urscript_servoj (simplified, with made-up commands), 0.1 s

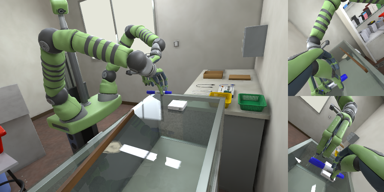R joints -6 35 1 83 40 57 -106, 681 -52 124, 14 30 -94, 0 95 30, 13, tips 15 28 146, 24 55 144, 6 56 143. L joints 0 29 22 95 33 44 -95, 605 -34 159, 13 -34 -93, -1 94 -34, 45, tips 15 -11 146, 23 -71 144, 6 -71 143. Torso joints 447. Camera 990 -716 385, -50 79 -35, 86 49 -12
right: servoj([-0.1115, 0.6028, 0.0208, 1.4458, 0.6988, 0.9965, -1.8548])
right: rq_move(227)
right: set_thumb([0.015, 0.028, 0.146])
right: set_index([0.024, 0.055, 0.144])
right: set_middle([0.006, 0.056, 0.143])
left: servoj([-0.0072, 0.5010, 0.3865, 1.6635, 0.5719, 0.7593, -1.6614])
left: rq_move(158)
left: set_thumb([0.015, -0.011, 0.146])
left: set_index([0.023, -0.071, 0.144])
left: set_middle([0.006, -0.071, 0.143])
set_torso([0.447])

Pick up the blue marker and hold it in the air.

right: servoj([-0.1112, 0.6033, 0.0206, 1.4444, 0.6974, 0.9991, -1.8546])
right: rq_move(255)
right: set_thumb([0.017, 0.042, 0.146])
right: set_index([0.022, 0.045, 0.141])
right: set_middle([0.006, 0.053, 0.142])
left: servoj([0.0020, 0.5017, 0.3951, 1.6794, 0.5864, 0.7343, -1.6821])
left: rq_move(165)
left: set_thumb([0.015, -0.013, 0.146])
left: set_index([0.023, -0.068, 0.144])
left: set_middle([0.006, -0.069, 0.143])
